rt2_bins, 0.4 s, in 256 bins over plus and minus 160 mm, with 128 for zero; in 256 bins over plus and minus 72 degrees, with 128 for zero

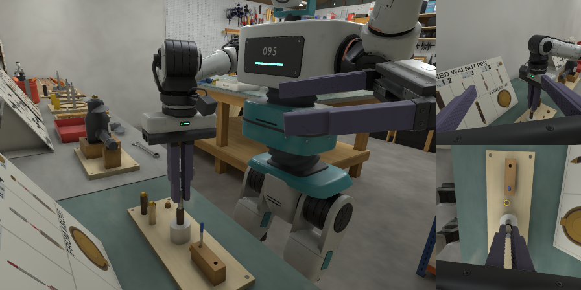R 469 95 117, 0 0 -100, 99 -14 0, 11. L 419 300 329, 67 -72 -18, -71 -69 14, 128. Base. Camera 702 522 385, -57 -76 -32, -80 59 4

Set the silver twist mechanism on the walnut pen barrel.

0 128 128 128 128 128 129 204 128 128 128 128 128 128 0 128 128 128
